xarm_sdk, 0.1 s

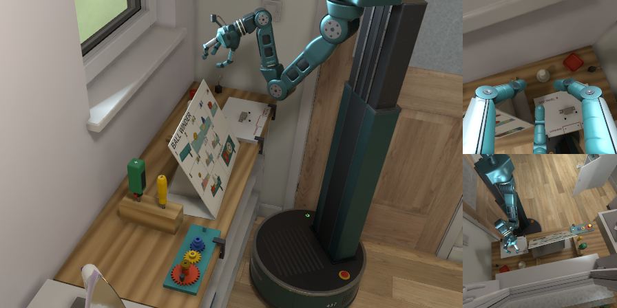R 418 -296 1111, 41 -35 -84, -91 -24 -34, 53, tips 0 -35 153, 31 18 153, -30 17 152. Base. Camera 909 1322 1927, -28 -75 -60, -95 30 6
arm.set_servo_cartesian([417.8, -295.7, 1111.5, -158.0, -24.4, -84.9])
arm.set_gripper_position(307)
arm.move_thumb(0.0, -35.0, 152.5)
arm.move_index(30.5, 17.6, 152.5)
arm.move_middle(-30.2, 17.4, 152.1)
base.move(0.0, 0.0, 0.0)

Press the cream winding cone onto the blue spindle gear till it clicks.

arm.set_servo_cartesian([418.6, -294.7, 1111.4, -158.0, -24.4, -84.9])
arm.set_gripper_position(310)
arm.move_thumb(0.0, -34.7, 152.6)
arm.move_index(31.0, 18.0, 152.6)
arm.move_middle(-30.3, 17.5, 152.1)
base.move(0.0, 0.0, -2.1)
